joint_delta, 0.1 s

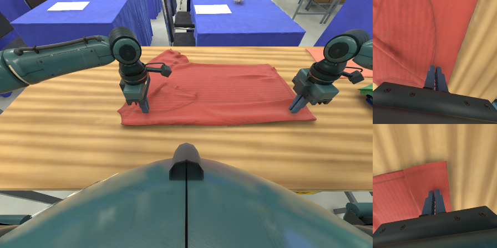R joints 96 67 -103 99 91 -83 116, 446 -369 832, -2 -1 -100, -100 -10 2, 4. L joints 83 38 -86 105 85 -91 -24, 442 138 837, 0 0 -100, -100 1 0, 4. Torso joints 296. Base. Head 0 54. Camera 102 0 1214, 59 0 -81, 0 -100 0

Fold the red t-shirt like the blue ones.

R482499496501489520503503 L481505490512482514507503 B500500500 E500500
